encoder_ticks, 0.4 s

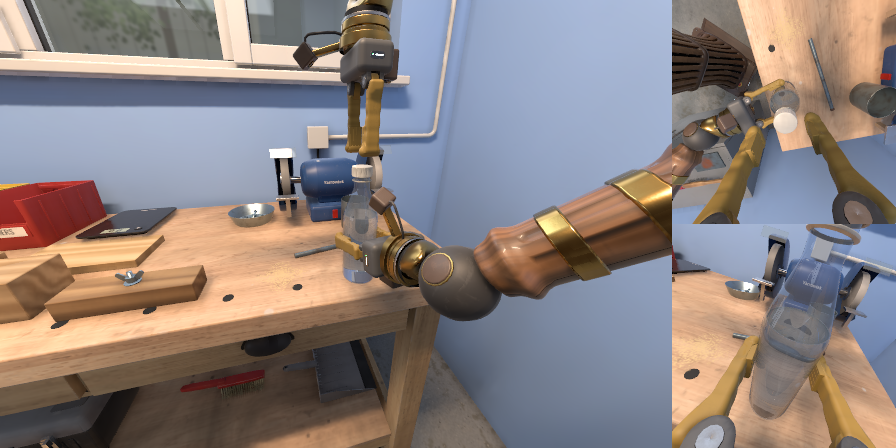R joints 90 -8 45 84 151 -44 -37, 508 208 84, 58 79 -22, 81 -59 0, 59. L joints 140 21 29 91 142 63 169, 507 211 249, 0 0 -100, 68 73 0, 51. Torso joints 471. Camera 169 49 271, 78 49 -39, 53 -85 -1
3077,1954,2565,2999,3766,1544,1623,59,3640,2283,2381,3084,3658,2764,3966,51,471

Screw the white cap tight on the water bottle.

3078,1954,2565,3000,3768,1544,1623,54,3608,2278,2373,3088,3646,2728,3971,48,471
